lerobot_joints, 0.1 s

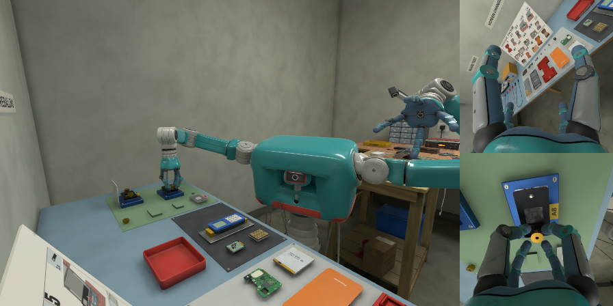R joints 82 94 -55 107 106 -99 -75, 438 -419 51, -1 0 -100, -35 94 1, 28, tips 0 -21 124, 20 0 123, 0 21 123, -21 0 123. L joints 23 93 64 132 -78 90 -53, 334 353 309, 89 -23 -38, -29 -95 -9, 126, tips 0 73 123, 73 0 123, 0 -73 123, -73 0 123. Torso joints 218. Base. Camera 1026 318 370, -79 -58 -20, -59 81 -2
{"right_j1.pos": 81.8, "right_j2.pos": 93.7, "right_j3.pos": -55.2, "right_j4.pos": 106.6, "right_j5.pos": 105.9, "right_j6.pos": -98.6, "right_j7.pos": -74.8, "right_grip.pos": 22, "right_thumb_x.pos": 0.0, "right_thumb_y.pos": -21.0, "right_thumb_z.pos": 123.6, "right_index_x.pos": 20.2, "right_index_y.pos": 0.0, "right_index_z.pos": 122.9, "right_middle_x.pos": 0.0, "right_middle_y.pos": 20.6, "right_middle_z.pos": 123.2, "right_ring_x.pos": -21.1, "right_ring_y.pos": 0.0, "right_ring_z.pos": 123.4, "left_j1.pos": 22.6, "left_j2.pos": 92.8, "left_j3.pos": 64.1, "left_j4.pos": 132.1, "left_j5.pos": -78.0, "left_j6.pos": 89.8, "left_j7.pos": -53.4, "left_grip.pos": 100, "left_thumb_x.pos": 0.0, "left_thumb_y.pos": 72.7, "left_thumb_z.pos": 123.1, "left_index_x.pos": 72.8, "left_index_y.pos": 0.0, "left_index_z.pos": 123.1, "left_middle_x.pos": 0.0, "left_middle_y.pos": -72.8, "left_middle_z.pos": 123.1, "left_ring_x.pos": -72.8, "left_ring_y.pos": 0.0, "left_ring_z.pos": 123.1, "t1.pos": 217.5, "forward.pos": 0.0, "left.pos": 0.0, "turn_left.pos": 0.0}

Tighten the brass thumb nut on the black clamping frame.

{"right_j1.pos": 79.9, "right_j2.pos": 93.2, "right_j3.pos": -52.7, "right_j4.pos": 106.7, "right_j5.pos": 105.4, "right_j6.pos": -99.5, "right_j7.pos": -103.9, "right_grip.pos": 23, "right_thumb_x.pos": 0.0, "right_thumb_y.pos": -20.9, "right_thumb_z.pos": 123.6, "right_index_x.pos": 20.3, "right_index_y.pos": 0.0, "right_index_z.pos": 122.9, "right_middle_x.pos": 0.0, "right_middle_y.pos": 21.1, "right_middle_z.pos": 123.3, "right_ring_x.pos": -21.1, "right_ring_y.pos": 0.0, "right_ring_z.pos": 123.4, "left_j1.pos": 22.7, "left_j2.pos": 92.8, "left_j3.pos": 64.1, "left_j4.pos": 132.1, "left_j5.pos": -78.0, "left_j6.pos": 89.9, "left_j7.pos": -53.4, "left_grip.pos": 100, "left_thumb_x.pos": 0.0, "left_thumb_y.pos": 72.7, "left_thumb_z.pos": 123.1, "left_index_x.pos": 72.8, "left_index_y.pos": 0.0, "left_index_z.pos": 123.1, "left_middle_x.pos": 0.0, "left_middle_y.pos": -72.8, "left_middle_z.pos": 123.1, "left_ring_x.pos": -72.8, "left_ring_y.pos": 0.0, "left_ring_z.pos": 123.1, "t1.pos": 217.5, "forward.pos": 0.0, "left.pos": 0.0, "turn_left.pos": 0.0}
